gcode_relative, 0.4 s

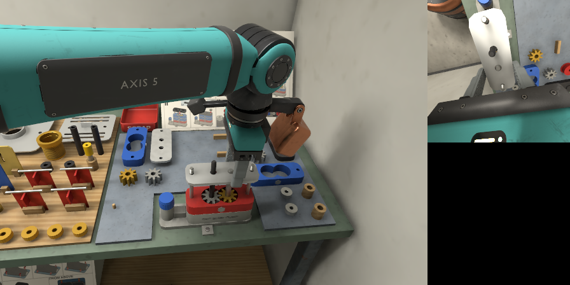R 653 -97 134, -5 4 -100, 60 80 0, 55. Camera 337 -333 512, 57 53 -63, 71 -70 5

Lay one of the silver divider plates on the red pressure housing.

G91 G1 X0.3 Y0.0 Z-48.5 A0.0 B0.0 C0.0 S44.6
